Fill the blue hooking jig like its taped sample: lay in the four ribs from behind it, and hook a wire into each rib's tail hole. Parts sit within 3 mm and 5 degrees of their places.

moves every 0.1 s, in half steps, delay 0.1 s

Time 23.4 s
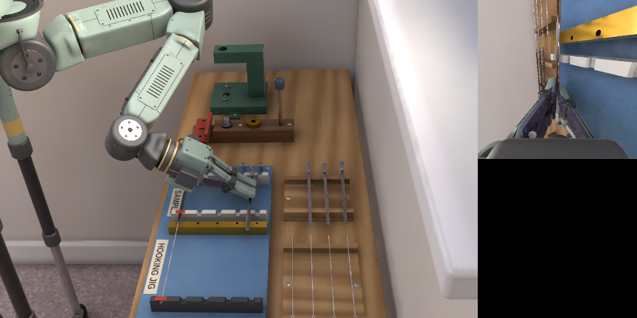C536 R488690482587550493451587504003e462631567

R500500500
hold
hold
hold
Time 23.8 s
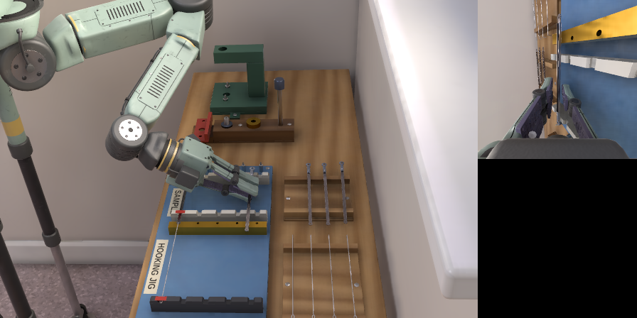C536 R488690482587550493451587504016e462631567

R500500500500500510500
R500498500502500520500
R502498500502500530500
R502500500503500538500
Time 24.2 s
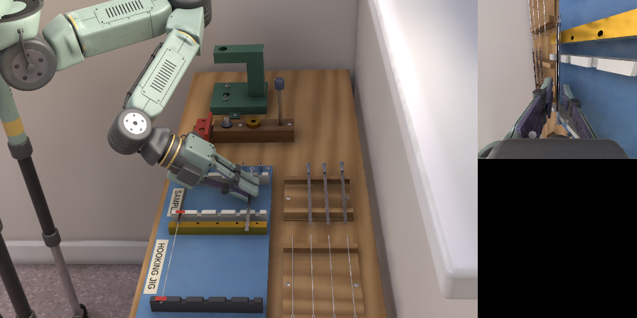C536 R488690482580560494440580505016e461630570

R504500501504500540500e488484521
R502498500504500542500
R502498500502500540500
R502500500502500540500
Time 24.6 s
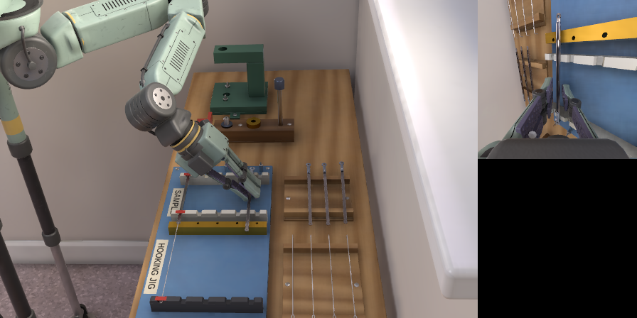C536 R488690482559580496420559506016e459628574

R502500502502500540500
R502498500502500542500
R502498500502500540500
R502500500504500540500
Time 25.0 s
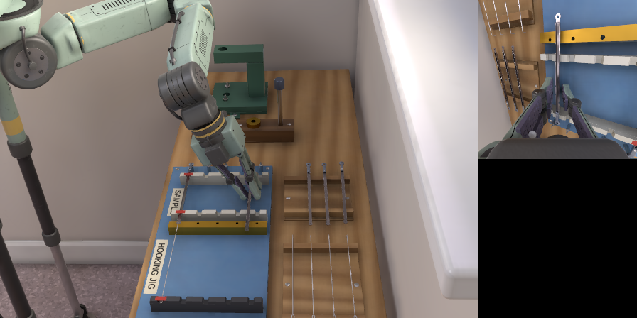C536 R489689482533594497406534507016e459629574

R504500499504500540500
R504500499504500540500e512506477
R502500500503500534500
R502500500501500526500
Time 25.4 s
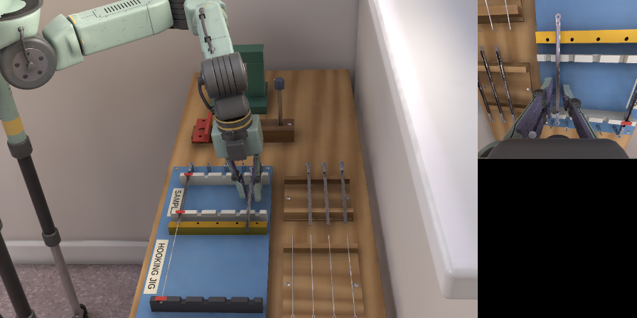C536 R489689482509600499401509507016e461631571

R502500500501500514500
hold
hold
hold
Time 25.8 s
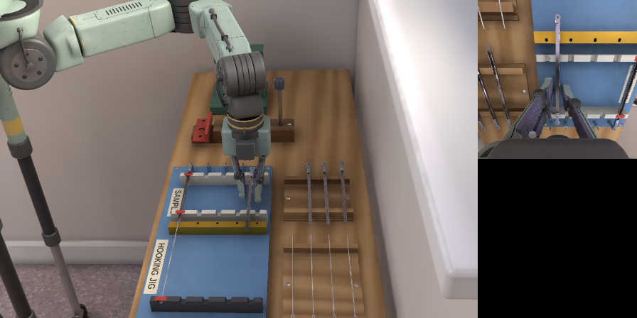C536 R490689482500600500400500507016e462632568

R500500500500500500484
hold
hold
hold
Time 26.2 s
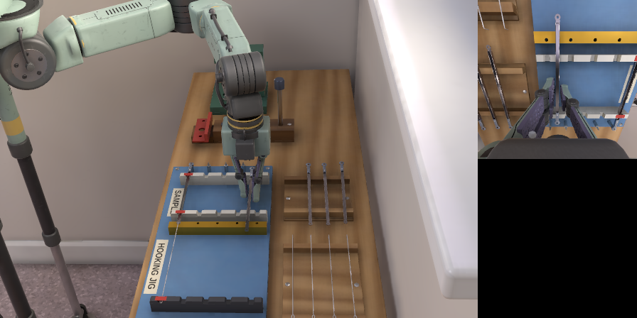C536 R490689482500600500400500507005e462632568

hold
hold
hold
hold
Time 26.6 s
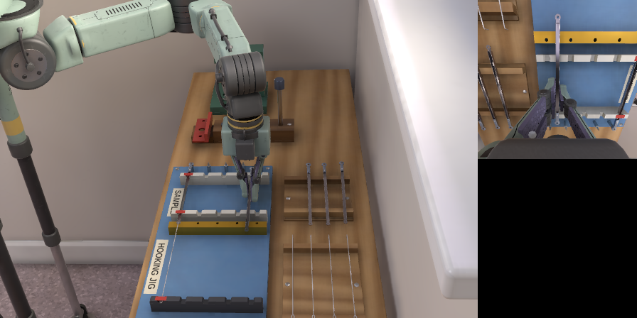C536 R490689482500600500400500507004e462632568

R498494500
R494484503
R477476508
R450478518
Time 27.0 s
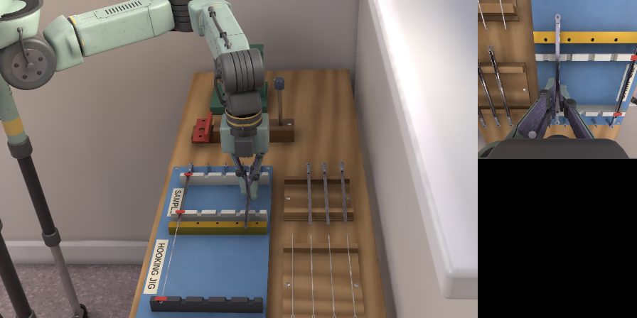C536 R488687483500600500400500507004e462631569

R429484524e481486536
R420492530e477486539
R426500527
R439508522
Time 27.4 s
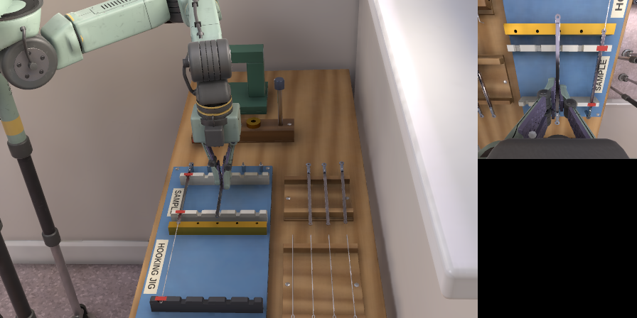C536 R475684487501600500400501507004e458629575

R458514514
R477518507
R492514502
R498508500
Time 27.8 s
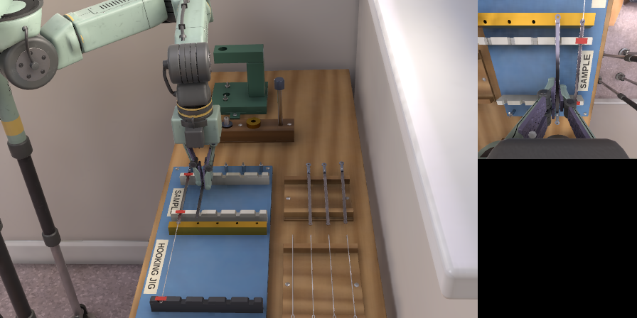C536 R467687490500600500400500507004e456630579

hold
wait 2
R500504500
R500508500
R500510500
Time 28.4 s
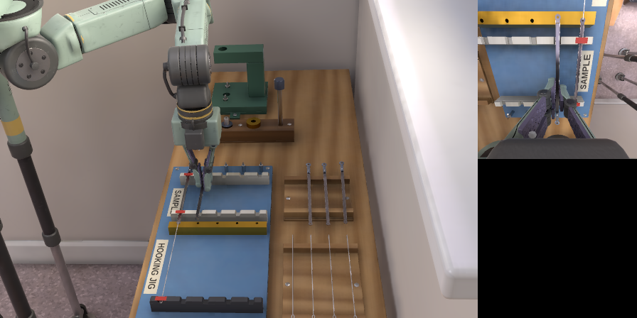C536 R467688490500600500400500507004e456631580

R500510500
R500510500
R500508500
R500504500
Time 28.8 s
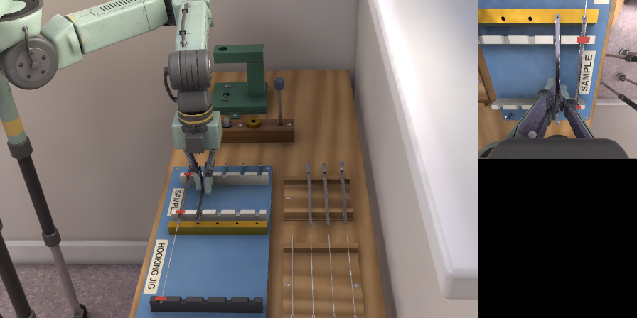C536 R467690490500600500400500507004e456632580

hold
hold
R500500500500500500514
hold
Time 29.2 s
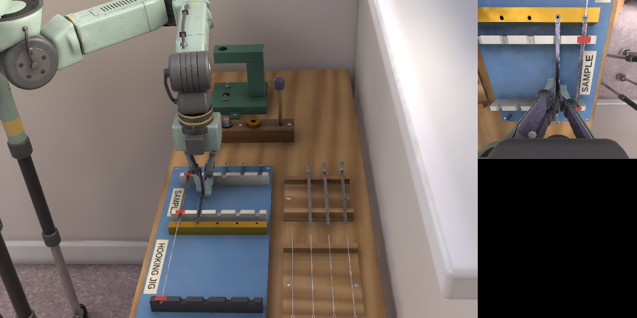C536 R467691490500600500400500507006e456633580

hold
hold
hold
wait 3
R502484500
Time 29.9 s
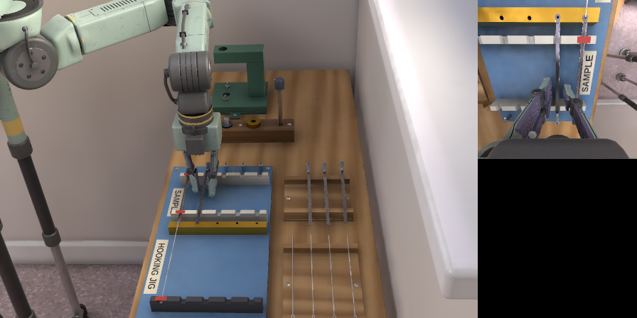C536 R467691490500600500400500507020e456633580

R508470500
R541468500e503482493
R575476500e508486486
R599488497e512492479
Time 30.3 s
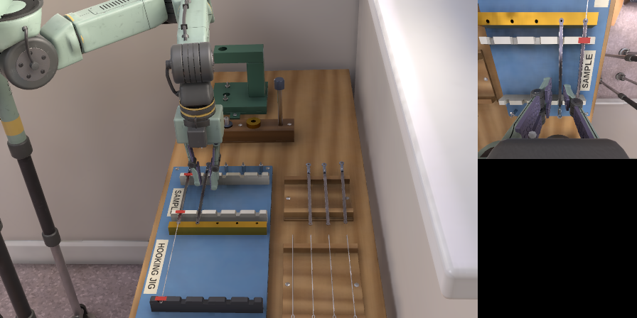C536 R470686490500600500400500507020e456630579

R609496497e517498470
R612500499e518504468
R612500499e519502464
R612502499e521502459
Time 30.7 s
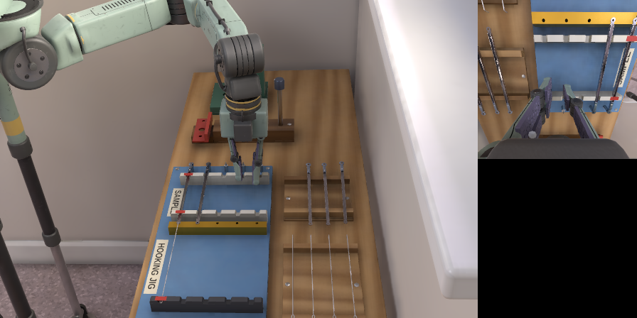C536 R492684489499600500400499507020e459630574

R606504498e523502451
R589510497e518504458
R567518497
R543524500
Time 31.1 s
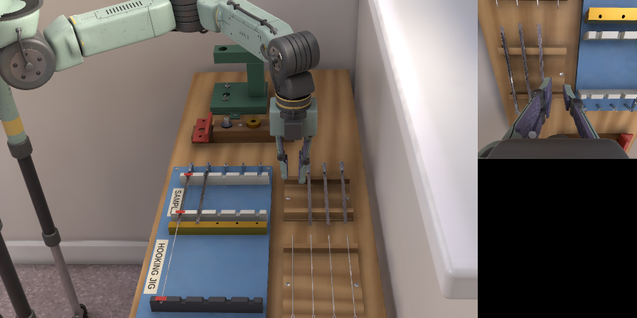C536 R513685489499600500400499507020e464630564

R520526500
hold
hold
R500500500
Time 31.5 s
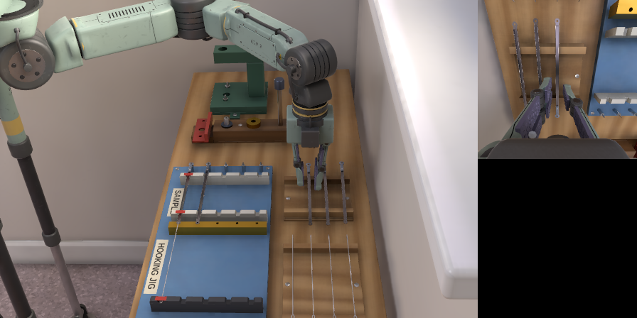C536 R518689489500600500400500507020e465633562

hold
R500502500
R500512500
R500522498
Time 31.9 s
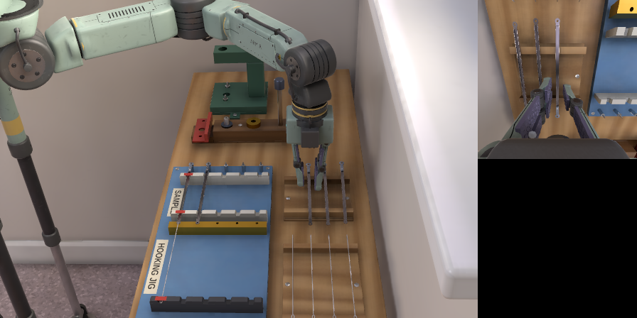C536 R518689489500600500400500507020e465633562

R500524498
R500518500
hold
R500502500
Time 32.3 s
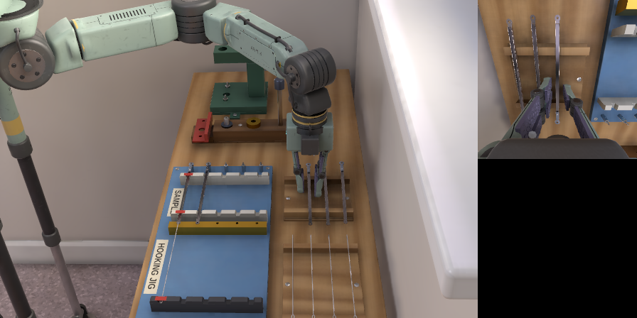C536 R518693489500600500400500507020e465635562

hold
hold
R500500500500500500480
hold
hold
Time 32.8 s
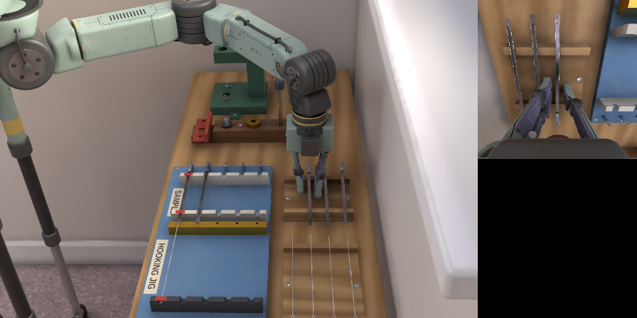C536 R518694489500600500400500507018e465635562

hold
hold
hold
hold
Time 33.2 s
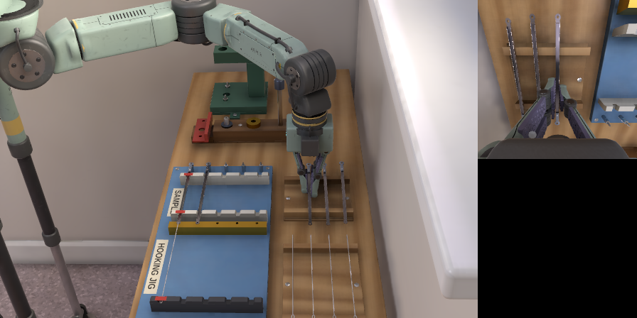C536 R518694489500600500400500507005e465635562

hold
R500498500
R500488500
R496474501
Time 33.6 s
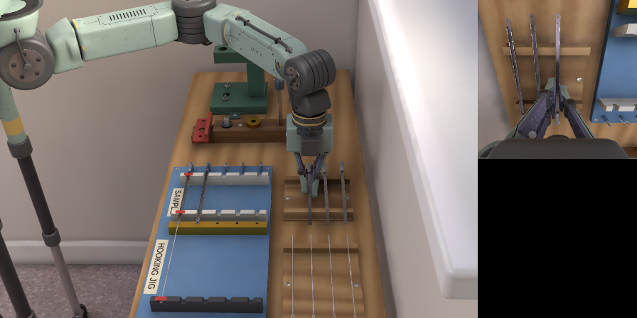C536 R518693489500600500400500507004e465635562

R480458500e496472509
R457450500
R427464502
R405486502
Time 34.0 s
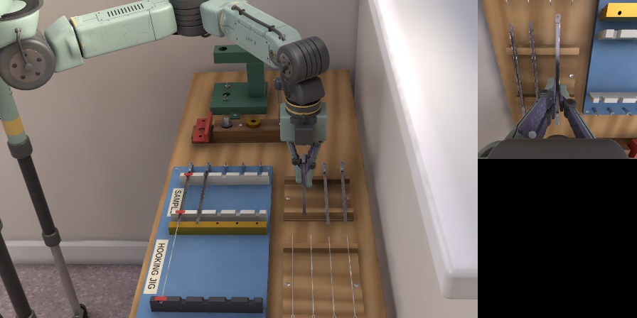C536 R513685489501600500400501507004e463630566

R392498500e480494543
R394500500e479492541
R398502501e483494530
R411502501
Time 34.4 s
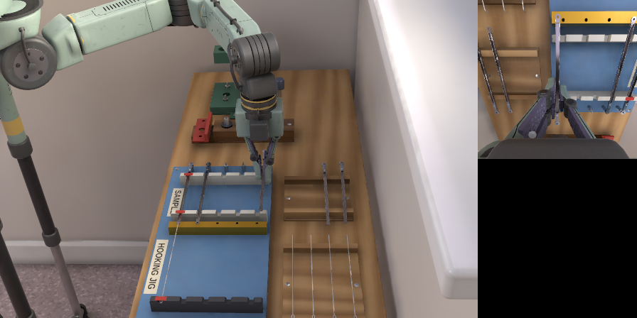C536 R491684489501600500400501507004e459629575

R427506500
R445510500
R465516501
R486518501
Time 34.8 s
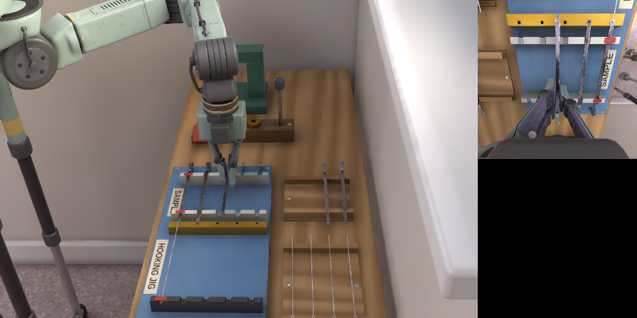C536 R477686489501600500400501507004e457630578

R496512499
hold
hold
hold
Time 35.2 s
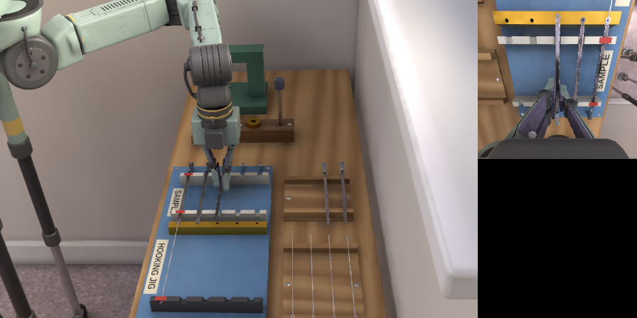C536 R476688489500600500400500507004e457631578

R500502500
R500506500
R500510500
R502512500
R500510500
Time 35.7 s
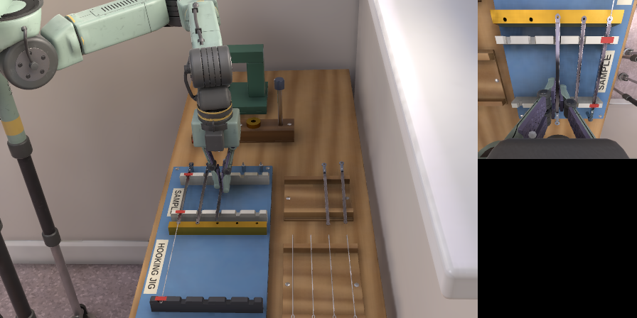C536 R476689489500600500400500507004e457632578

R500508500
R500506500
hold
hold
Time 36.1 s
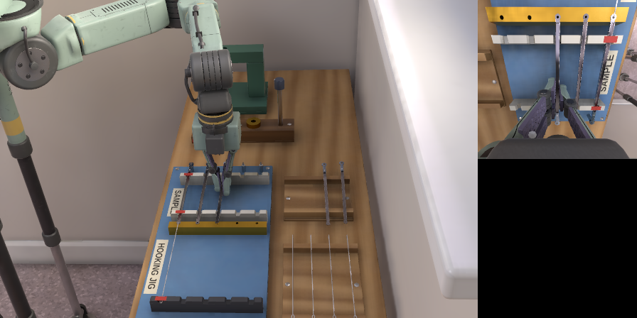C536 R476691489500600500400500507004e457633578

hold
R500500500500500500514
hold
hold
hold
